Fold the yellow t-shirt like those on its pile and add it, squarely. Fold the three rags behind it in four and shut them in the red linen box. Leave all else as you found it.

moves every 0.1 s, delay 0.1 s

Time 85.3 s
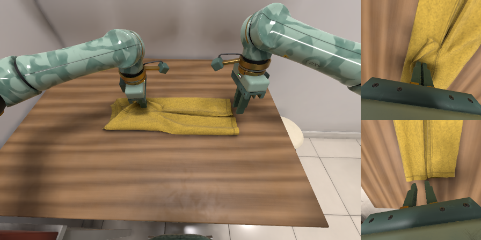C555 R543592325501599486492514599021e601546292 L467603340499600509508509401004e406549297 E500554

L495486501498500500500
L494481500498500500500
L494479500498500500500
L496486500
L498494500499500500500
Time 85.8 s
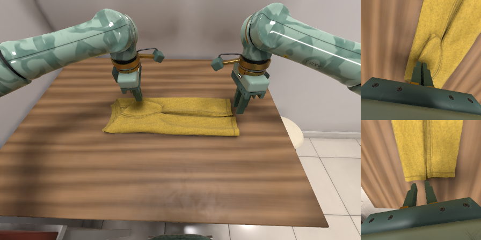C555 R543592325501599486492514599021e601546292 L464594341499600506508506401004e405544297 E500554

hold
hold
L493500495500500500540
L486501492499500500540
L482502491499500500540
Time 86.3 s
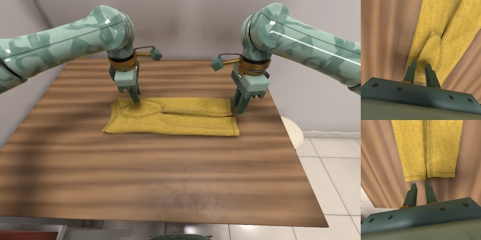C555 R543592325501599486492514599021e601546292 L461594340499600504508504400044e402544296 E500554

L484502492499500500525
L486502492498500500500
L487503493
L488505494
L490505495499500500500
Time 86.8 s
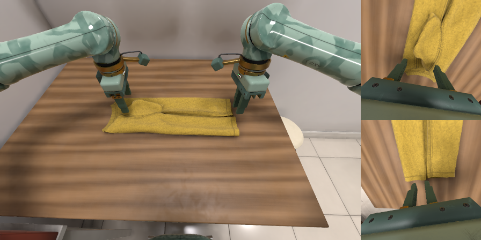C555 R543592325501599486492514599021e601546292 L454596336500600502508502400069e396545292 E500554

L491505496498500500500
L492506496
L494507497
L495509498
L496511499499500500500
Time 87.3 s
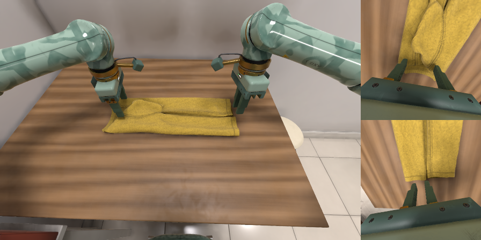C555 R543592325501599486492514599021e601546292 L450600335500600500508500400069e393547290 E500554

L497513500
L499514500
L500512499
L500507499
hold
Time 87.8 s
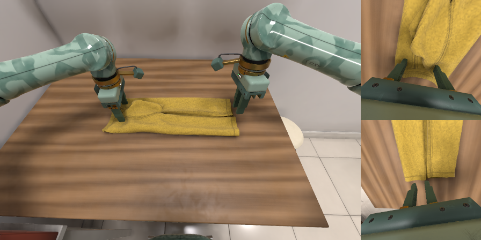C555 R543592325501599486492514599021e601546292 L450607335500600499508499400069e393550289 E500554

hold
hold
L500500497501500500512
L500500494
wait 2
L500500499
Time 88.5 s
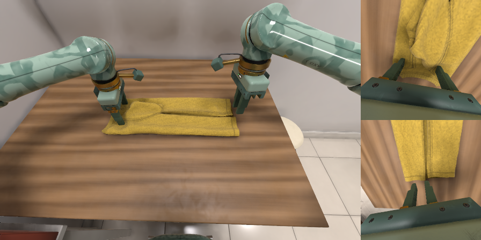C555 R543592325501599486492514599021e601546292 L449607333500600500508500400080e392550288 E500554

hold
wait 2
L501500496500500500512
L501500494
L500499495
hold
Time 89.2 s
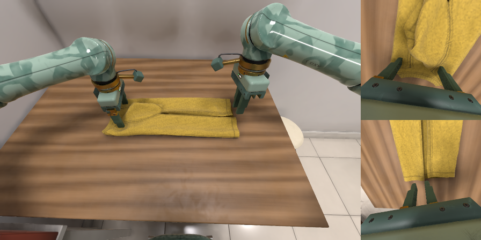C555 R543592325501599486492514599021e601546292 L450607332500600500508500400092e391550288 E500554

hold
hold
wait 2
L501500497500500500512
L501500494
L500500495
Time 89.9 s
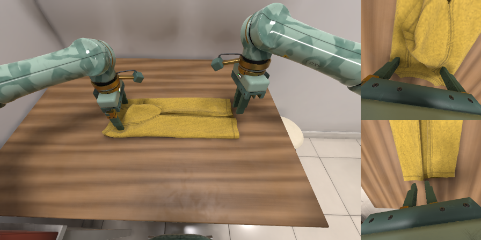C555 R543592325501599486492514599021e601546292 L450607331500600500508500400104e391550288 E500554

hold
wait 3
L500500500
L500500502 B498500500
L500500505 B494500500
L500499508 B491500500
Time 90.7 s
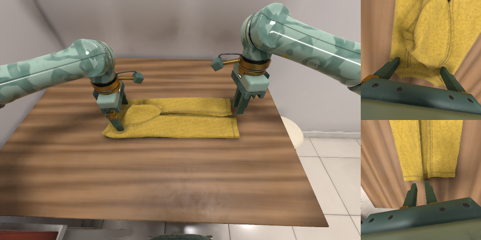C555 R543592325501599485492515599021e601546291 L450607331500600500508500400104e391550288 E500554

L500499511 B489500500
L500500513 B487500500
L500500514 B486500500
L500499514 B485500501
L500500514 B485500501
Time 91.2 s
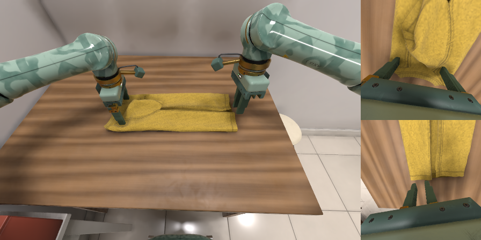C555 R543592325501599486492514599021e601546292 L450607338500600500508500400104e395550290 E500554

L500500513 B485500500
L500500512 B486500500
L500500511 B488500500
L500500508 B491500500
L500500506 B494500500
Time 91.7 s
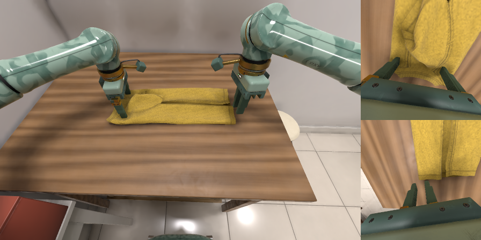C555 R543592325501599486492514599021e601546292 L450607345500600500508500400104e399551293 E500554

hold
hold
hold
R493500511501500500540
R487500521503500500540
